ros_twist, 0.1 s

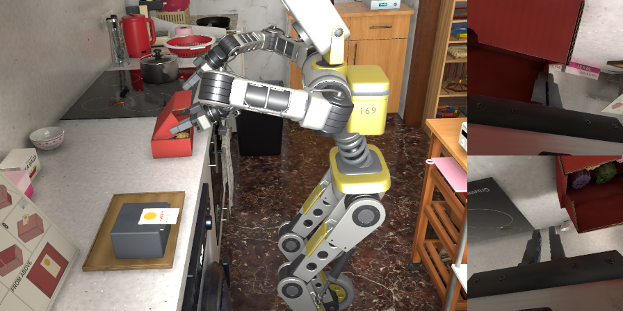R 513 -198 156, 76 10 -65, -13 99 0, 15. L 515 37 94, 91 15 -38, -16 99 -1, 2. Base. Camera 174 1309 684, 11 -88 -47, -99 -10 -5

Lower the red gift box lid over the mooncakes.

right_twist: {linear: {x: 0.127, y: -0.002, z: 0.082}, angular: {x: -0.12, y: 1.01, z: 0.08}}
right_gripper: {position: 0.015}
left_twist: {linear: {x: 0.000, y: 0.000, z: 0.000}, angular: {x: 0.00, y: 0.00, z: 0.00}}
left_gripper: {position: 0.000}
cmd_vel: {linear: {x: 0.000, y: 0.000}, angular: {z: 0.00}}
